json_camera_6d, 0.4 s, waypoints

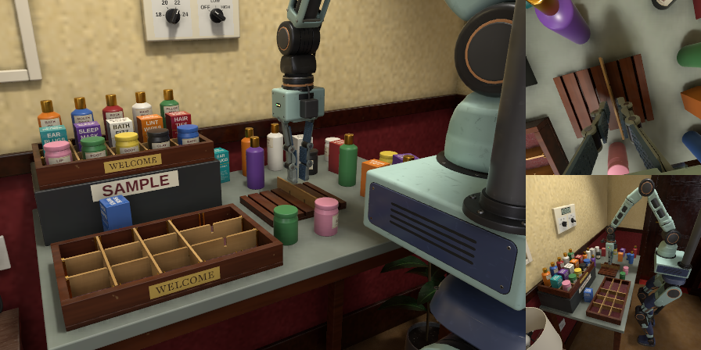R 77 -7 964, 3 94 33, 88 -18 44, 17. Base. Camera 1192, -2 -94 -33
{"arm": {"position": [0.077, -0.007, 0.964], "rotation": [-0.478, -0.281, 0.832, 0.878, -0.182, 0.443], "gripper": 0.017}, "base": [0.000, 0.000, 0.000]}

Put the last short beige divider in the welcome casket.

{"arm": {"position": [0.077, 0.026, 0.974], "rotation": [-0.477, -0.281, 0.832, 0.878, -0.182, 0.442], "gripper": 0.017}, "base": [0.000, 0.000, 0.000]}
